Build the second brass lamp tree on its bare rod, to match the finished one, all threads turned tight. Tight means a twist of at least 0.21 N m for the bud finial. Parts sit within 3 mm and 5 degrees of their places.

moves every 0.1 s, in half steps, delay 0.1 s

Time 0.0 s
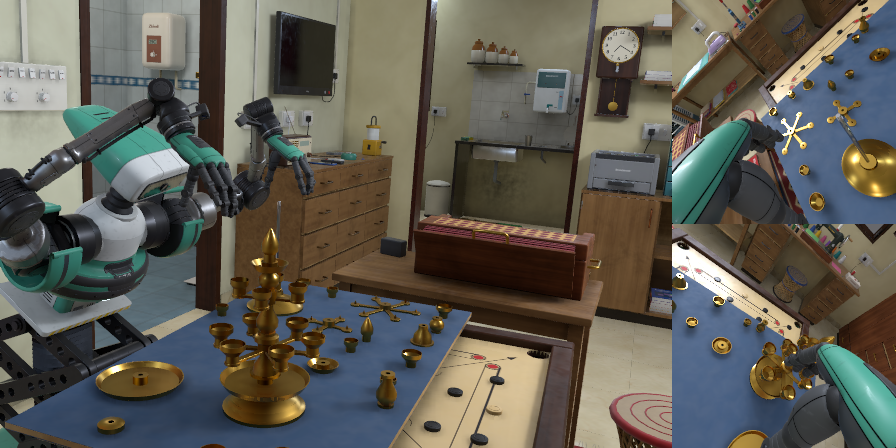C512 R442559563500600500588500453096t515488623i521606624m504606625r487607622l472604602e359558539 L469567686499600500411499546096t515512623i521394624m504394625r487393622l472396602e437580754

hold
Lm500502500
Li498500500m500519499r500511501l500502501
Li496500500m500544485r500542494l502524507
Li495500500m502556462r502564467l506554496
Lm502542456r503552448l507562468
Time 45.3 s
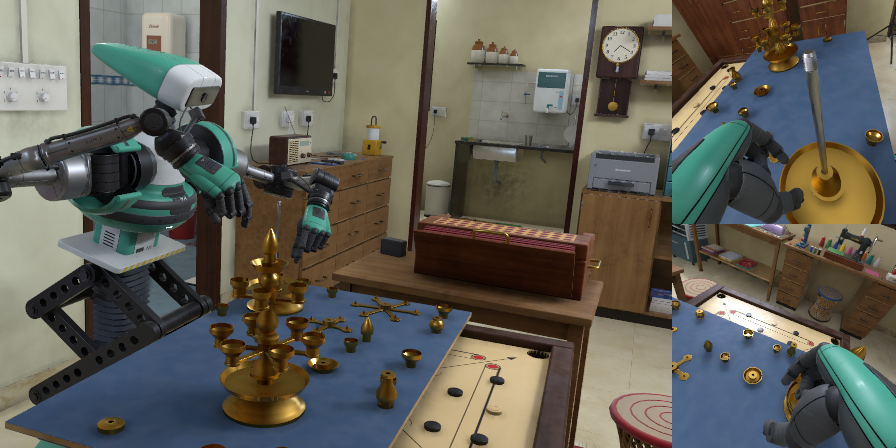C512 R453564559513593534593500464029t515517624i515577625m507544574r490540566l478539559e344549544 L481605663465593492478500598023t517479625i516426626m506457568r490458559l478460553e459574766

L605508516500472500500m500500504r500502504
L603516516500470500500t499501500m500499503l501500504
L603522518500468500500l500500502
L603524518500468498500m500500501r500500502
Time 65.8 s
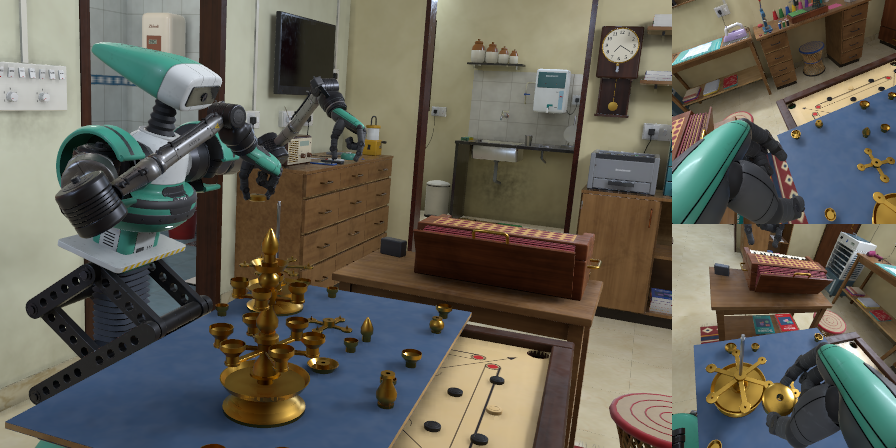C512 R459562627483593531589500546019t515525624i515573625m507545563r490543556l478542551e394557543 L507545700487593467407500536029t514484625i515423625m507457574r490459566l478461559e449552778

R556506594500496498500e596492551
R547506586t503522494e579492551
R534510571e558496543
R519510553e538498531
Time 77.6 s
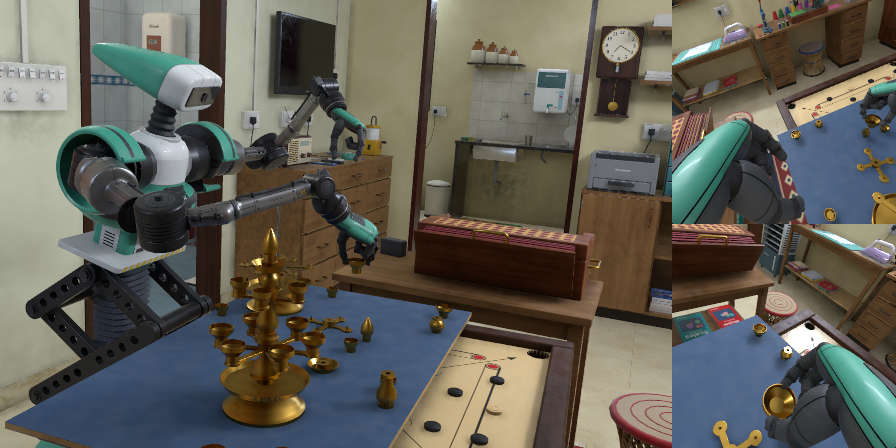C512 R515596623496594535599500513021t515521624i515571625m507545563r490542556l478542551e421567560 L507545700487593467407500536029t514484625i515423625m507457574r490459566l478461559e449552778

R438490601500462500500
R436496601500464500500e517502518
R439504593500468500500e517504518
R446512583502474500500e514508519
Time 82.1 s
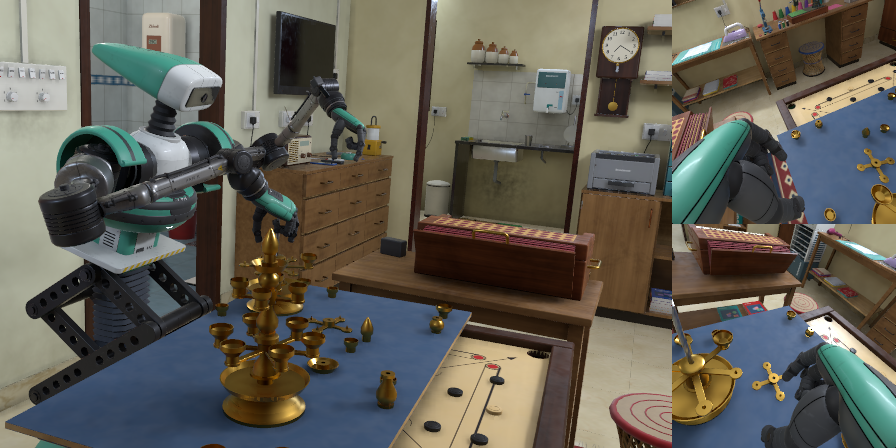C512 R468584613492593535598500522037t515511624i515583626m507543574r490541565l479539559e383561540 L507545700487593466407500536029t514484625i515423625m507457574r490459566l478461559e449552778

R444482396500524500500
R447484395500526500500
R449486393500524502500
R451488392500524502500
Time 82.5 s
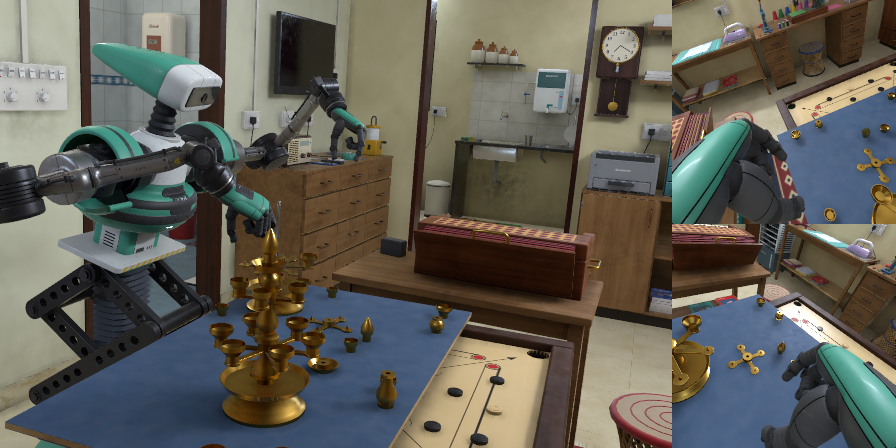C512 R458580592499593536600499505037t515511624i515583626m506543574r490540566l479539560e358553540 L507545700487593467407500536029t514484625i515423625m507457574r490459566l478461559e449552778

R454492390500526500500
R456494390500526500500e420468538
R460498389500526500500e438482534
R464500388500526502500
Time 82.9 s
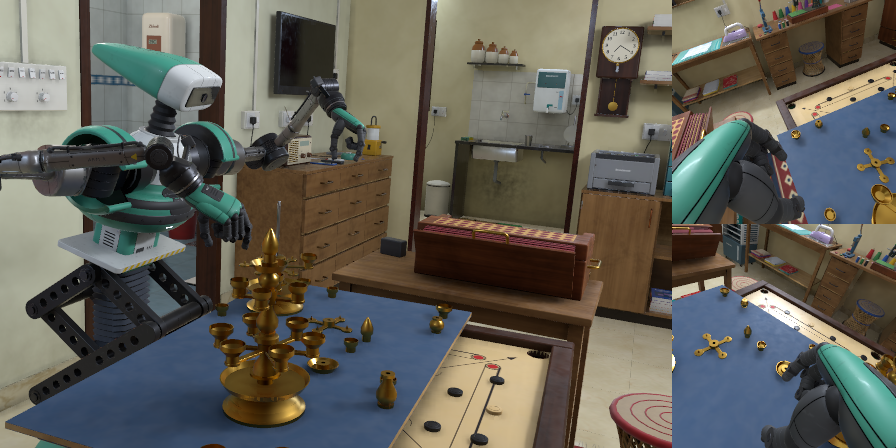C512 R448578570505593536599500487037t515511624i515583626m507543574r490540566l479539560e338544547 L507545700487593467407500536029t514484625i515423625m507457574r490459566l478461559e449552778

R469504387500526502500
R473510388500526502500
R479514385500526500500
R485520386500526500500
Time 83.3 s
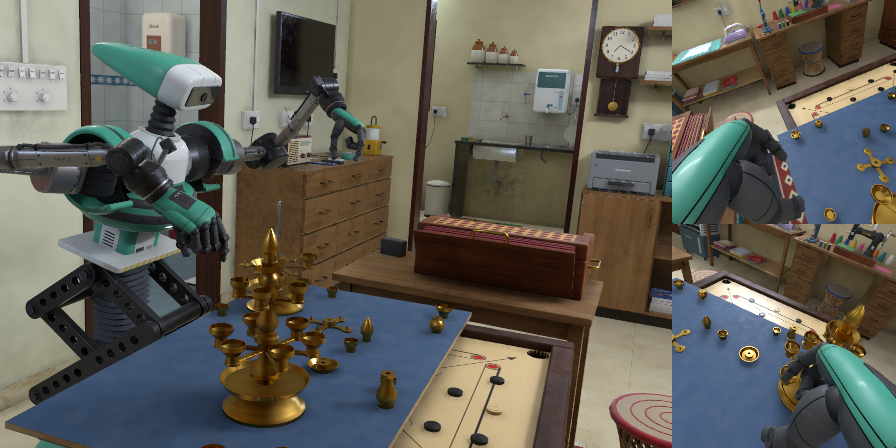C512 R442579547511593534595500469037t515511624i515583626m506543574r490540566l479539560e330542552 L507545700487593467407500536029t514484625i515423625m507457574r490459566l478461559e449552778

R491526386500526500500
R499532387498526500500
R507536391498526500500
R514542395498524500500
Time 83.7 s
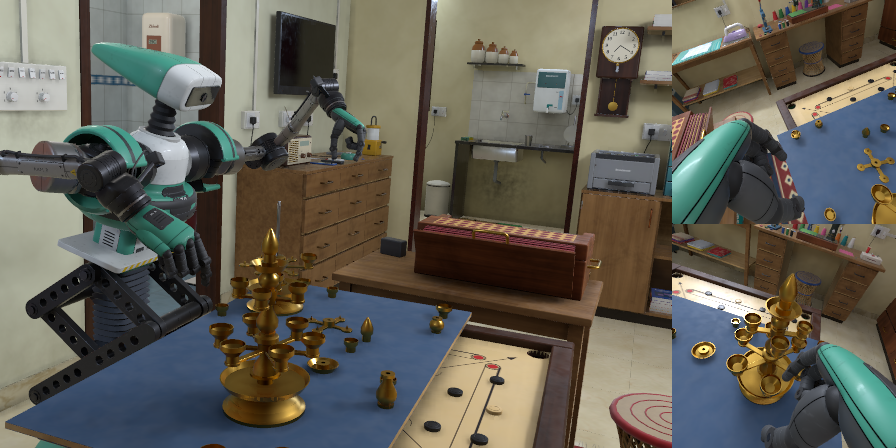C512 R440584523517593532588500453037t515511624i515583626m506543574r490540566l479539560e332542551 L507545700487593467407500536029t514484625i515423625m507457574r490459566l478461559e449552778

R522548396498524500500
R529554400498522500500
R533556403498522500500
R534558405498522500500
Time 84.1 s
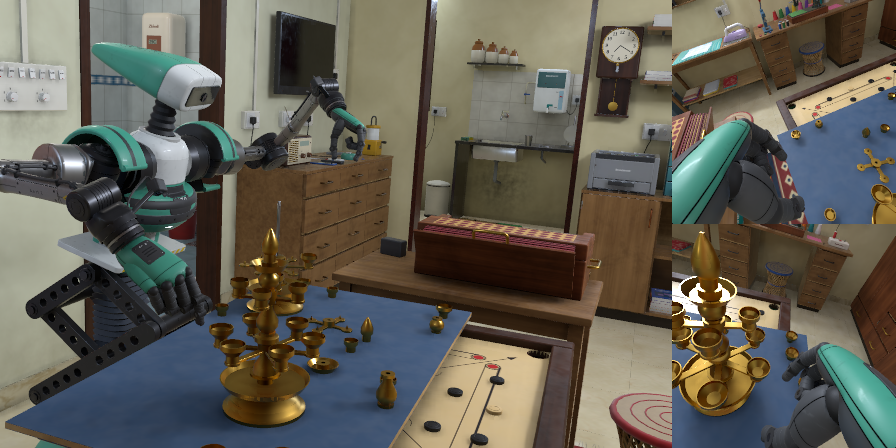C512 R443593502522593529579500439037t515511624i515583626m506543574r490540566l479539560e341546545 L507545700487593467407500536029t514484625i515423625m507457574r490459566l478461559e449552778

R536560405498520500500
R537564410498520500500
R539566414498518500500
R537566424498516500500
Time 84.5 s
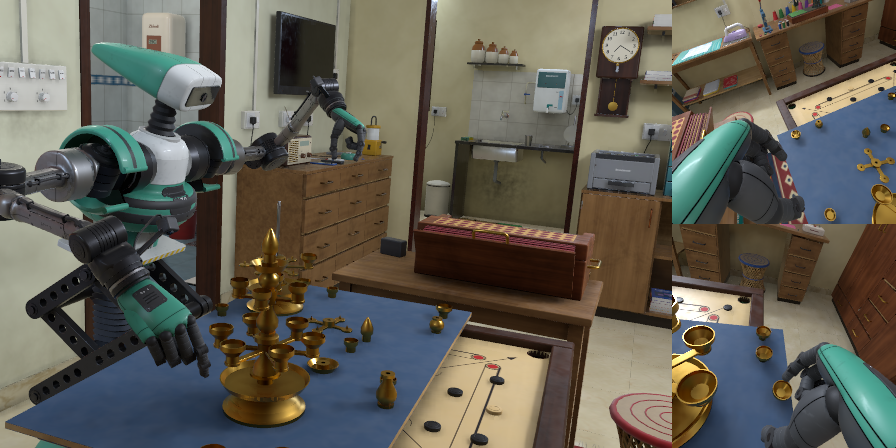C512 R450606483526593526570500429037t515511624i515583626m506543574r490540566l479539560e355554540 L507545700487593467407500536029t514484625i515423625m507457574r490459566l478461559e449552778

R534562438498512500500
R529554461498508500500
R523544480
R513526495498502502500
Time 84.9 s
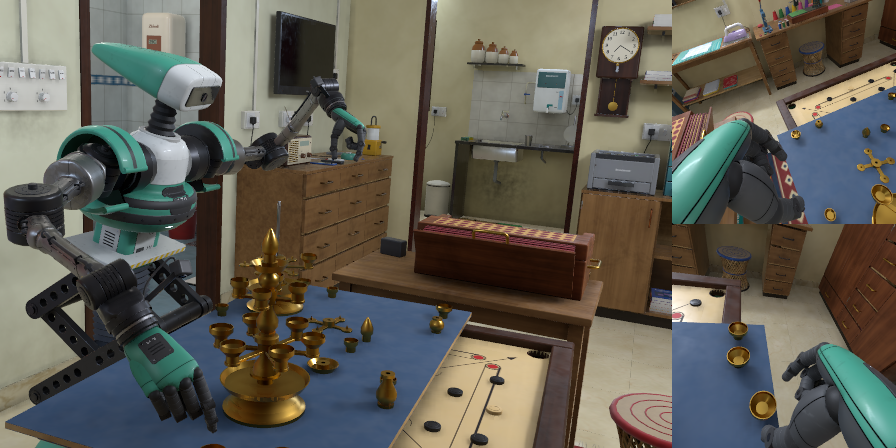C512 R456618470528593524564500423037t515511624i515583626m506543574r490540566l479539560e372563539 L507545700487593467407500536029t514484625i515423625m507457574r490459566l478461559e449552778

hold
hold
R500498500
hold
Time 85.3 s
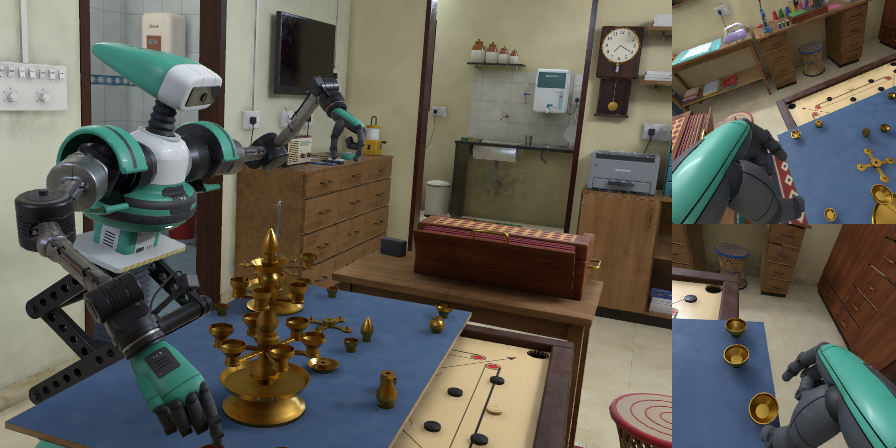C512 R458622469528593523563500423037t515511624i515583626m506543574r490540566l479539560e375565540 L507545700487593467407500536029t514484625i515423625m507457574r490459566l478461559e449552778

R503510503500502498500t500504500i499496500
R508528510500504498500i500496500l500500499
R509540514500506500500t500502500i500499500l500501500
R508538512500506500500t500502500i500497500
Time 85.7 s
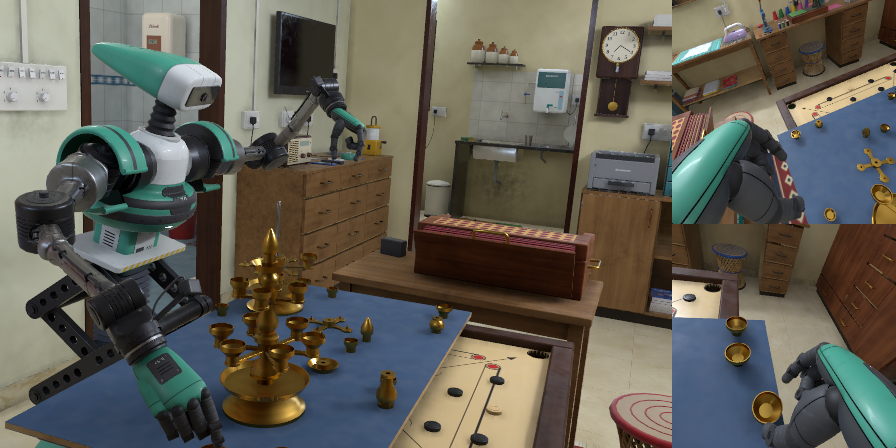C512 R459625470529593522562500421032t515514624i515580626m506543574r490540566l479539559e375566540 L507545700487593467407500536029t514484625i515423625m507457574r490459566l478461559e449552778

R507530508500504500500t501507499i501493499m500500499r500501499l500500499
R505524505t500504500i500495500m500500501r500500501l500499500
R503516503500502500500t500504500i500495500r500500501
Rt500503500i500501500m500500501l500500501
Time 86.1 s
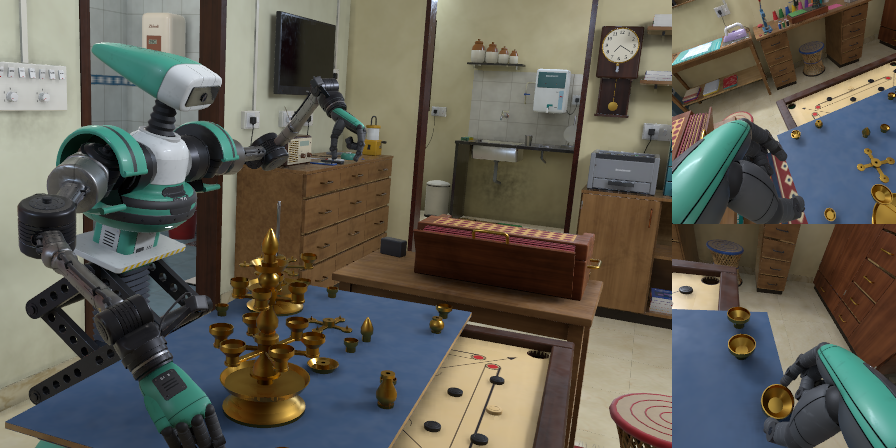C512 R460631471529593522560500420025t515518624i515575625m507543574r490540566l478539559e375568540 L507545700487593467407500536029t514484625i515423625m507457574r490459566l478461559e449552778

R500502500t500504500i500501500
Rt500504500
Rt500501500i500498500
R500500500t500505499i500492499m500500498r500500498l501500498
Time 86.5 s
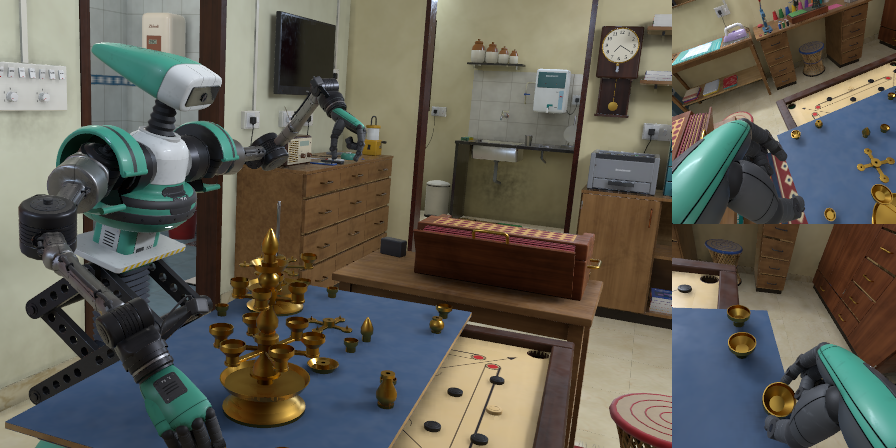C512 R460632471529593521559500420023t515521624i515576626m507543575r490540566l478539560e376568541 L507545700487593467407500536029t514484625i515423625m507457574r490459566l478461559e449552778

Rt501510498i501487498m500500497r500500497
Rt501511498m500500497l501500497
Rt501513498i502487498m500500497r500500497l501500497
Rm500500497r500500497
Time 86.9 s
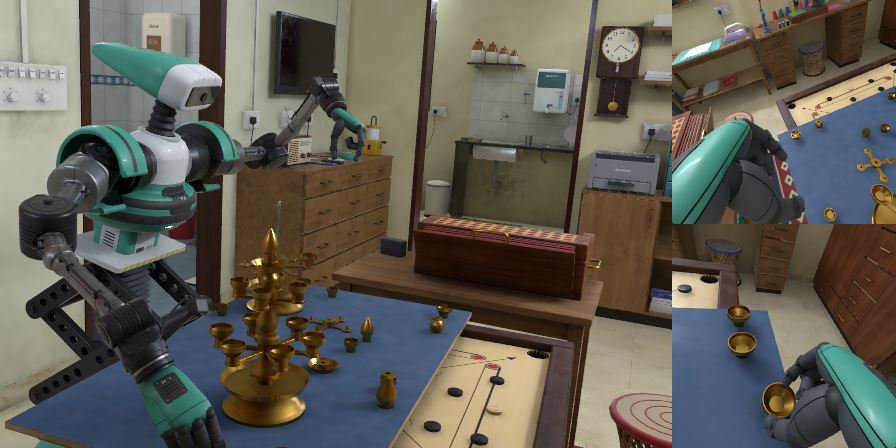C512 R460632471529593521559500420021t515522624i515572625m507543572r490540564l479539557e376568541 L507545700487593467407500536029t514484625i515423625m507457574r490459566l478461559e449552778

Rt500513497i501487497m500500497r500500497l501500497
R498498500t501514497m500500497r500500497
R498488502i501486497m500500497r500500497l500500498
R495474503m500500497l500500498
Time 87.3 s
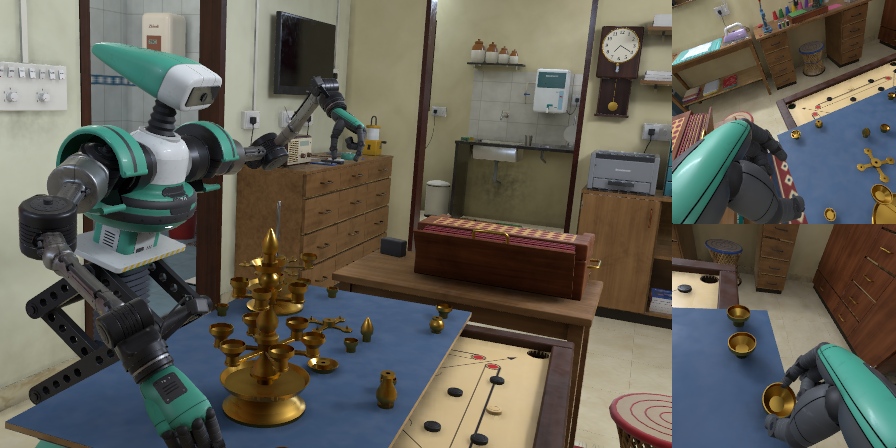C512 R460632471529593521559500420020t515522624i515572625m507543568r491540560l480539554e376568541 L507545700487593467407500536029t514484625i515423625m507457574r490459566l478461559e449552778

R487462512500498500500m500500497r499501498l500501498
R477458522500496500500
R458460536500490500500m500501498r499501498l500501499
R442460551500484500500
